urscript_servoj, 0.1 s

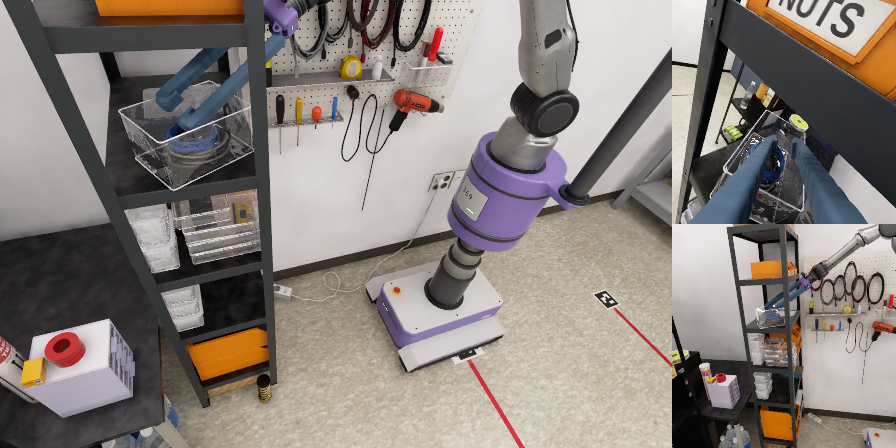R joints 14 27 97 -92 -28 45, 1023 -40 711, 81 29 -51, 53 -74 41, 33. Torso joints 238. Camera 1006 697 1119, -31 -62 -72, -93 35 10
servoj([0.2387, 0.4765, 1.7002, -1.6049, -0.4970, 0.7823])
rq_move(210)
set_torso([0.238])

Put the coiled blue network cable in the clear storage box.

servoj([0.2376, 0.4766, 1.6992, -1.6073, -0.4958, 0.7847])
